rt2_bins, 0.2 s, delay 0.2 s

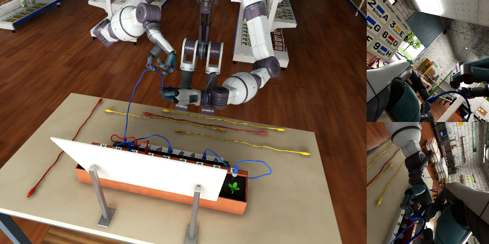R 680 -98 290, 62 -16 -77, 26 96 1, 12, tips 24 35 133, 26 81 136, 9 54 92. L 697 -78 218, -26 -96 -11, -93 28 -26, 0, tips 23 -45 132, 27 -70 135, 9 -55 79. Base. Camera 1590 176 861, -74 -13 -66, -20 98 4

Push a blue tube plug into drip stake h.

0 132 130 124 128 128 128 229 128 128 128 128 128 128 128 128 128 128 126 129 126 129 128 255 128 128 128 128 128 128 128 128 128 128 128 128
